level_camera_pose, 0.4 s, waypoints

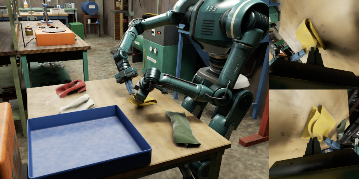R -7 476 1156, 30 74 -60, 84 -51 -21, 3. L 31 476 1082, -23 74 63, -42 51 -75, 3. Base. Camera 518, 1 37 93, 100 -2 0
R498619539530574440584449479003 L508619520477574563458551425003 B500500500

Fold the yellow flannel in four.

R496623538533574442582447478005 L506622520480574564460554426005
